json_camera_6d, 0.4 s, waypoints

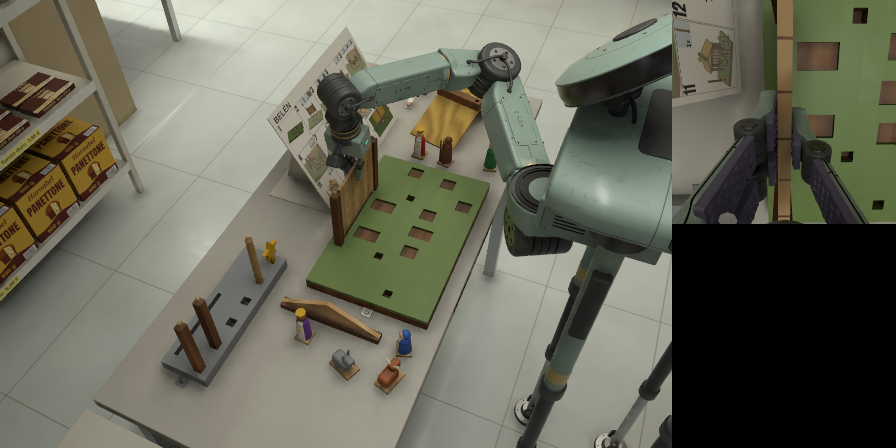R 44 -118 1408, 15 53 83, 89 29 -35, 7. Base. Camera 1142, -7 -67 -74
{"arm": {"position": [0.044, -0.118, 1.408], "rotation": [0.423, -0.796, 0.434, 0.893, 0.286, -0.347], "gripper": 0.007}, "base": [0.000, 0.000, 0.000]}

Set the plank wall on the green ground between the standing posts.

{"arm": {"position": [0.043, -0.116, 1.413], "rotation": [0.420, -0.784, 0.458, 0.896, 0.280, -0.344], "gripper": 0.000}, "base": [0.000, 0.000, 0.000]}
